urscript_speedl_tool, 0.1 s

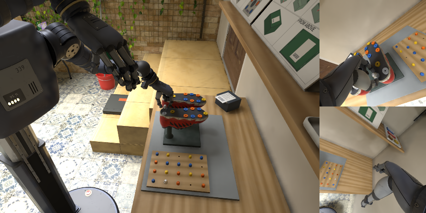R -106 230 415, 0 100 0, 89 0 -45, 96, tips 15 -12 123, 21 106 124, 4 106 125, -13 107 122, -28 104 102. L 27 625 812, 0 100 -1, -100 0 4, 12, tips 15 -28 124, 15 -66 126, 6 -44 74, -10 -40 66, -21 -39 60. Base. Camera 843, 0 61 79, 100 0 0

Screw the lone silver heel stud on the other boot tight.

speedl(in_tool([0.000, 0.000, 0.000, 0.00, 0.00, 0.00]), a=5) # right
rq_move(0) # right
set_thumb([0.000, 0.000, 0.000]) # right
set_index([0.000, 0.000, 0.000]) # right
set_middle([0.000, 0.000, 0.000]) # right
set_ring([0.000, 0.000, 0.000]) # right
set_little([0.000, 0.000, 0.000]) # right
speedl(in_tool([0.000, 0.000, 0.000, 0.01, 0.04, -1.89]), a=5) # left
rq_move(224) # left
set_thumb([0.000, 0.000, 0.000]) # left
set_index([0.000, 0.000, 0.000]) # left
set_middle([0.000, 0.000, 0.000]) # left
set_ring([0.000, 0.000, 0.000]) # left
set_little([0.000, 0.000, 0.000]) # left
set_base([0.000, 0.000, 0.00])
